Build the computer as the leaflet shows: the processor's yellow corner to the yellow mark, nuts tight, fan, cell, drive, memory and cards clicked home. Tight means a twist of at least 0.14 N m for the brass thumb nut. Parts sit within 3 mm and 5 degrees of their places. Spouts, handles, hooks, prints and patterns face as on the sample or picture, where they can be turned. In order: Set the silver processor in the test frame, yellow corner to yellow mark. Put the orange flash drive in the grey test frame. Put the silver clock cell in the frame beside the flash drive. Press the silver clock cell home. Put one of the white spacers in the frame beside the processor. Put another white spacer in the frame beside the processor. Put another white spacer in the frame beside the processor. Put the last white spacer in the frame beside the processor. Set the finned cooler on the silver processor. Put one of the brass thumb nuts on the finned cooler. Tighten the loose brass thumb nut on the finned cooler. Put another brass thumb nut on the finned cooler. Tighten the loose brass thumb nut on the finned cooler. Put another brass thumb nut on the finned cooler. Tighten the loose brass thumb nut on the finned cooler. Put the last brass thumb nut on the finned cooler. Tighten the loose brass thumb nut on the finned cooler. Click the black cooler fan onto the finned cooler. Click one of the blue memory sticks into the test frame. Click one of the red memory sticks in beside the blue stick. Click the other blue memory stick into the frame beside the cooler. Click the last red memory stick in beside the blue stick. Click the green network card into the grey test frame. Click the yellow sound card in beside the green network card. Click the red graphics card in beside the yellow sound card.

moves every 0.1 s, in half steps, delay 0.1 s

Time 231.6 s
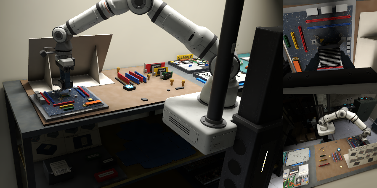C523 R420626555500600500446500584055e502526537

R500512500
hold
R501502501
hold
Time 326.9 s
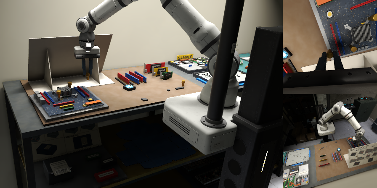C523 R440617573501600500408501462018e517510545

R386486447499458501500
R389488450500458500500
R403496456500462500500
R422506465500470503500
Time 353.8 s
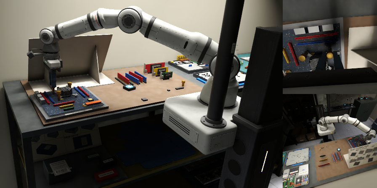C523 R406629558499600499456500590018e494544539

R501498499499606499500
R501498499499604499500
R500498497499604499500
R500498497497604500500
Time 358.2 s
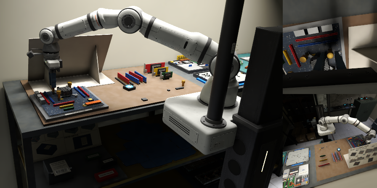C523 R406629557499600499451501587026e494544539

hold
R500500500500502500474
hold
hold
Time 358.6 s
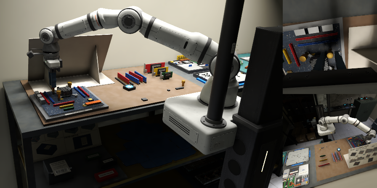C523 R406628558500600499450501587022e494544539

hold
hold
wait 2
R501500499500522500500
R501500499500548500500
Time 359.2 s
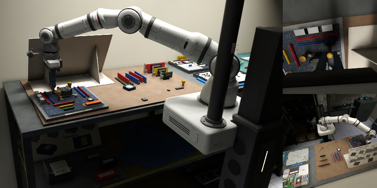C523 R406628558499600499452501588018e494544539

R501500499500576500500
R501500499499594499500
R501500499499602499500
R501500499499604499500
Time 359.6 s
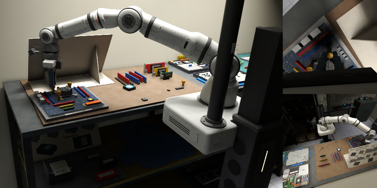C523 R406629558499600499508501600018e494544539

R501500499499604499500
R501500499499604499500
R501500499499604499500
R501500499497604500500
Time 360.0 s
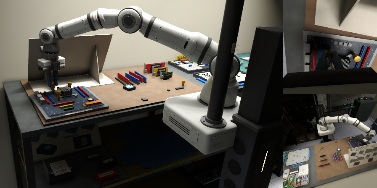C523 R406629558499600500576501565018e494544539

R500500497497604500500
R500500497497604500500
R500500497497604500500
R500500497497604500500
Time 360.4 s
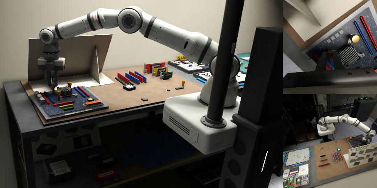C523 R406629558499600500600501494018e494544539

R500500497497604500500
R500500497499598499500
R500500497499574499500
R499500499500544500500
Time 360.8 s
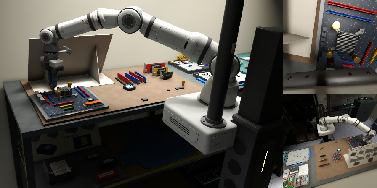C523 R406629558500600499571500430018e494544539

R500500500500520500500
hold
hold
R501500499500502500510
R501500499500502500509
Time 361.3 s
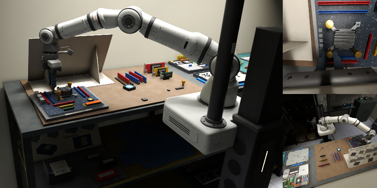C523 R406629558499600499561500421018e494544539

hold
hold
R500496500
R500486500
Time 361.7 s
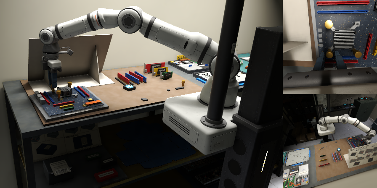C523 R406629557500600499561500421027e494544539

R501474501
R511466506500492500500
R527468512500482500503
R553482521500466500500
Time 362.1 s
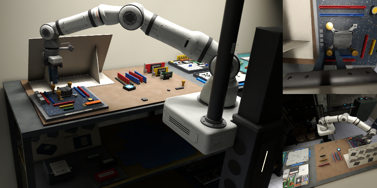C523 R408623558500600499564500423027e495540539

R577494530500452500500
R599500539500438500500
R612500546500428500500
R618500548500424500500
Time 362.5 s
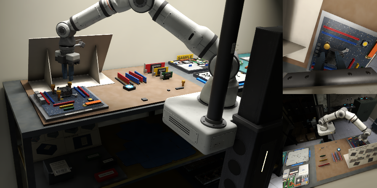C523 R425622565499600499588500453028e505524542

R621502548501422499500
R619504547501422499500
R619502547501422499500
R618502548501422499500
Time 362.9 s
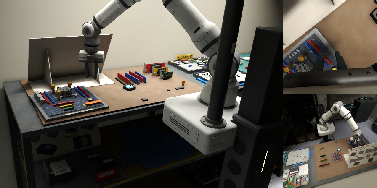C523 R451622576499600499600501509030e519508546

R618502548501422499500
R618502548501424499500
R618502548501424499500
R618502548501422499500
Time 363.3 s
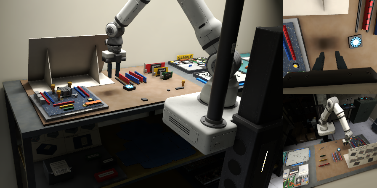C523 R477623586499600500579501562030e533499550

R616502547501422499500
R616500547500422497500
R618500548500422497500
R616502550501422499500
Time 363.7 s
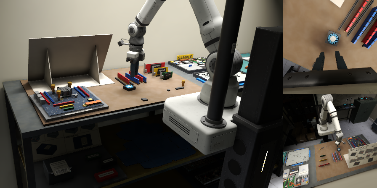C523 R502623596499600499532501595030e546493555

R618502548501424499500
R618502548501424499500
R616502550501422499500
R616502550501422499500
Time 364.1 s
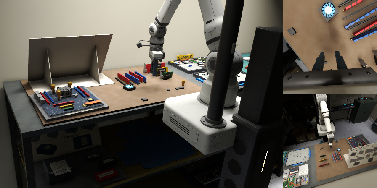C523 R528623606499600499476500597030e558490559

R616502550501422499500
R616500550501424499500
R612500548501426499500
R597502541501436499500
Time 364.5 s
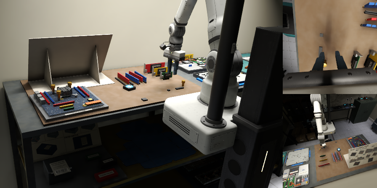C523 R553624616499600500427500569030e570489563

R577506533501450499500
R548516522501468499500
R524526512500482497500
R509524506
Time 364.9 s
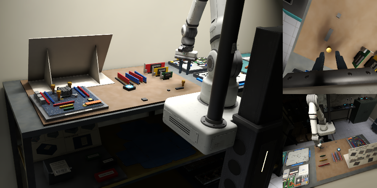C523 R567626622499600500409499542030e577490568

R501516504501498499500
R500508500
hold
hold
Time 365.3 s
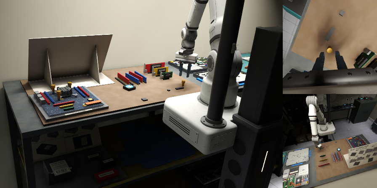C523 R568630622500600500408500540030e577492571

hold
R500506500
R500514500500502500500
R500526500
R501532499500502500500
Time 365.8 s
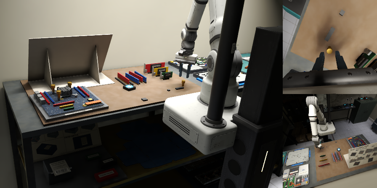C523 R568631622500600500409500541030e577493572

R500526500
R500516500
hold
R500502500
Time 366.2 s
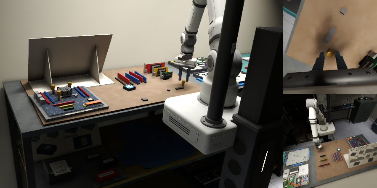C523 R568636622500600500409500541030e576496576

hold
R501500499500500500484
hold
R500500500
hold
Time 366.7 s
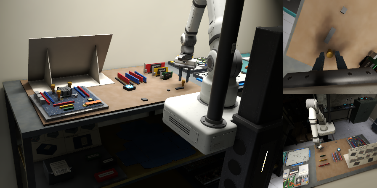C523 R568637622500600500409500541027e576496577

hold
hold
R500500500500500500495
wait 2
R500488500
R499476499
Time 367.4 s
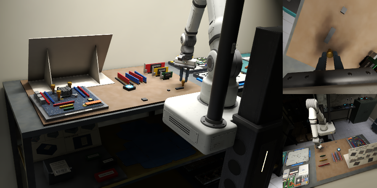C523 R568637622500600500409500541018e576496577

R490466493500498500500
R477466486499494501500
R456474476499488501500
R433486465500482500500
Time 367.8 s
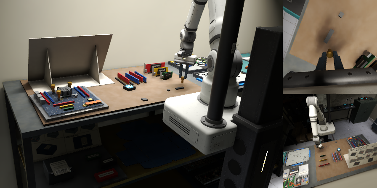C523 R566631621500600500408500540018e576493571

R412492453500476500500
R398492444500472500500
R393492443500470500500
R392492442499470501500
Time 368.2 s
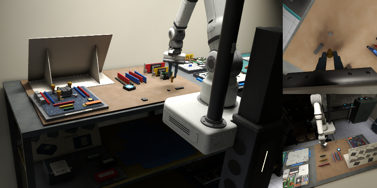C523 R548628612501600500403500524018e567490565

R391492443499470501500
R391490443499470501500
R389490442499470501500
R389490442499470501500
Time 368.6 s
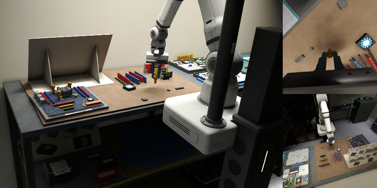C523 R524626599501600500400501501018e556490558

R391492443499470501500
R391492443500470503500
R391490443500470503500
R391490443499470501500
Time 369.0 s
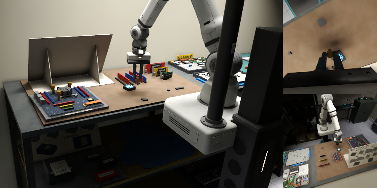C523 R501624587500600500402500479018e546492551

R389490445499470501500
R389492442500470500500
R389490442500470500500
R391490443499470501500
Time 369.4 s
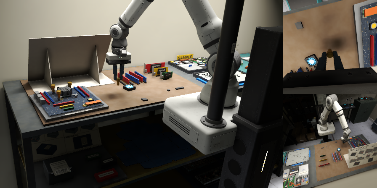C523 R477622575500600500409501458018e534496545

R392490445499472501500
R392490445499472501500
R395492445499472501500
R400492447501472501500
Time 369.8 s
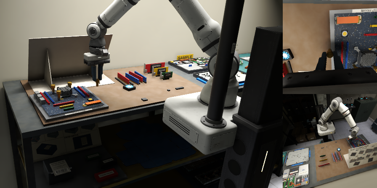C523 R453620563500600500421500439018e523503540

R419498457501478501500
R442504468499484501500
R467514485499490501500
R486522494
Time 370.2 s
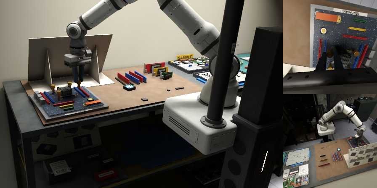C523 R435620553500600500432500427018e513511536

R496522499
R500512500
R501506501
hold
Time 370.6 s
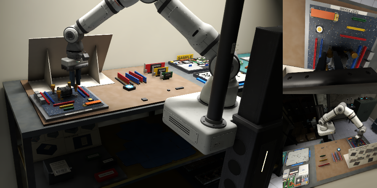C523 R433624553500600500433500425018e510514535

R500500500
hold
hold
R501502499
R501504499
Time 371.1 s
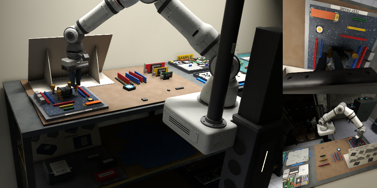C523 R434624553500600500433500426018e510514536

R501508499499498501500
R500510497
R500510500
R500508500
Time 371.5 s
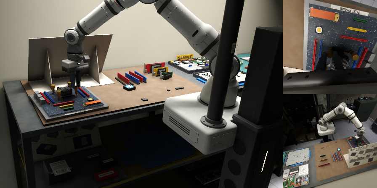C523 R434626552499600499434499425018e510515536

R500506500
R500504500
R500502500
R500502500
hold
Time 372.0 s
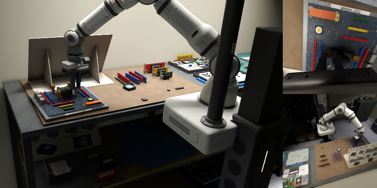C523 R434628552499600499434499425018e509515536

hold
R500504500500524500500
R500504500500550500500
R500504500500576500500
R500504500499598501500
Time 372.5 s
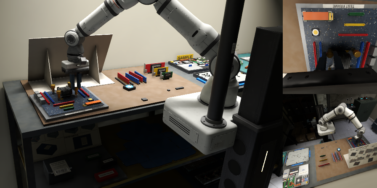C523 R434628552499600500418499443018e509515536

R500504500499608501500
R499502499497610500500
R499502499497610500500
R499502499497610500500
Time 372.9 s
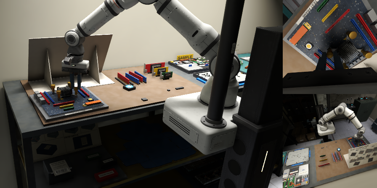C523 R434628552499600500402499518018e510515536

R499502499497610500500
R499502499497610500500
R497502500499610499500
R497502500499610499500
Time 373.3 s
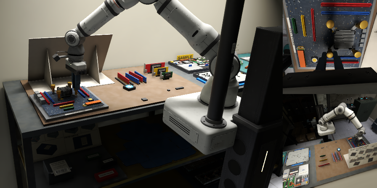C523 R434628552499600500445500584018e510515536

R497502500499610501500
R497502500499610501500
R497502500497610500500
R497502500497610500500
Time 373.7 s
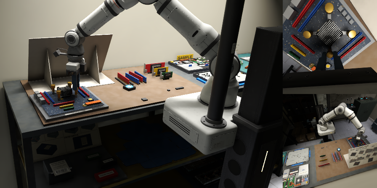C523 R434628552499600500523500597018e509515536

R497502500499610501500
R497502500499608501500
R499502501499610501500
R499502501499610501500
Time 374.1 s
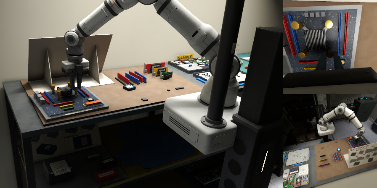C523 R434628552499600500586501551018e509515536

R499502501499610501500
R499502501499610501500
R499502501499610501500
R499502501499610501500
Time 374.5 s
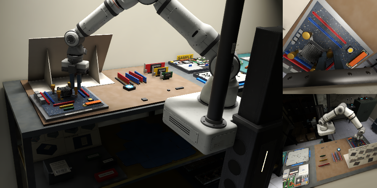C523 R434628552499600500596501473018e509515536

R499502501499610501500
R499502501497610500500
R499502501497610500500
R499502501500604500500
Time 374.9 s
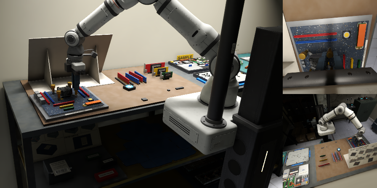C523 R434628552499600499547500412018e509515536

R500502500500576500500
R500502500500544500510
R500502500500520500508
R500502500500508500500
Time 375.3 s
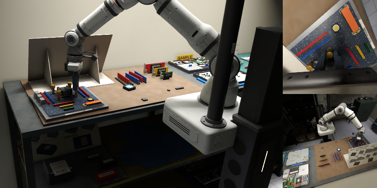C523 R434628552499600500501500400025e509515536

hold
R500498500500496500500
R500498500500476500500
R500498500500452500500
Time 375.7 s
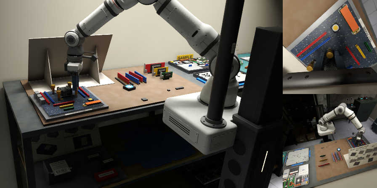C523 R434628552499600500503500400026e509516536

R500500500500422500500
R500500500501400501500
R500500500501390501500
R500498500503388500500
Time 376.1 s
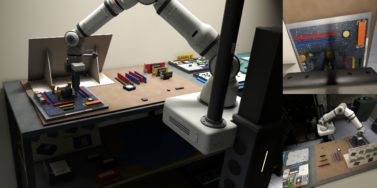C523 R434628552498600500560501420026e509516536

R500500500501388499500
R500500500501388499500
R501500501501388501500
R500498500501388501500
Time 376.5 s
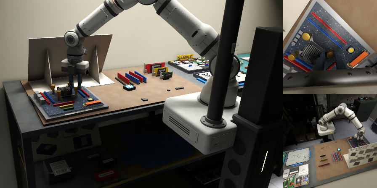C523 R433628552499600500600501491026e509516536

R500500500501388499500
R500500500501386499500
R500500500501386501500
R501498499501388501500
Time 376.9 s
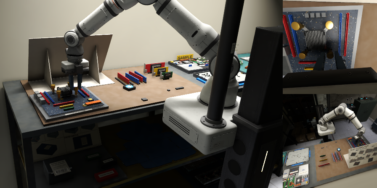C523 R433628552499600500573501568026e509516536

R501500499503388500500
R500500500501388499500
R500500500501388499500
R500500500501388501500
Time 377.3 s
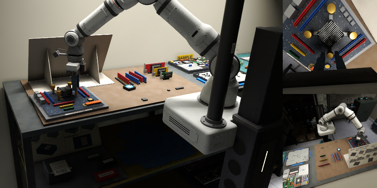C523 R434628552499600500499500600026e509516536

R500500500501388501500
R500498500503388500500
R500498500503386500500
R500500500500386500500
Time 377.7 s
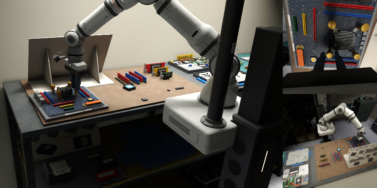C523 R434628552499600500425499566026e509516536

R501500501500388500500
R501500501503388500500
R500500500503388500500
R499500499501388501500
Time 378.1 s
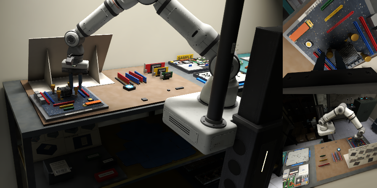C523 R434628552499600500401499488026e509516536

R500500500501388501500
R501498499501394501500
R501498499500422500500
R500500500500454500500
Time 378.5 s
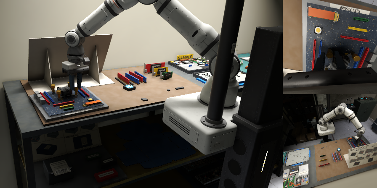C523 R434628552498600500438499421026e509515536

R500502500500480500500
hold
hold
R500500500500500500488
hold
